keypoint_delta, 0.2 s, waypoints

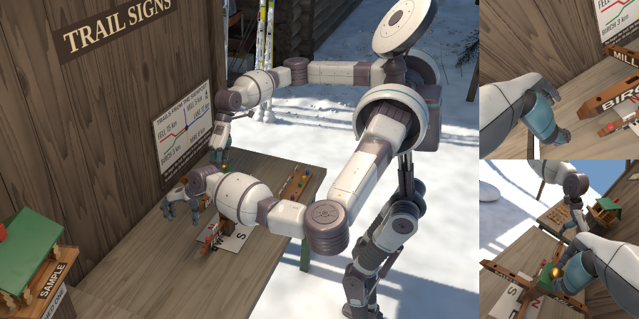R -99 983 1441, -1 100 -2, -43 -2 -90, 12, tips 20 35 154, 25 79 155, 9 55 87. L -235 1063 1219, -1 100 -1, 90 0 -43, 74, tips 21 -11 153, 30 -105 154, 6 -105 155. Base. Camera 1347, -2 56 83, 100 3 0

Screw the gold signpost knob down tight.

R501500500502500504498499495t503497500i499503500m500500500 L501500500503499498495499502t500501500i500500500m500500500 B500500500
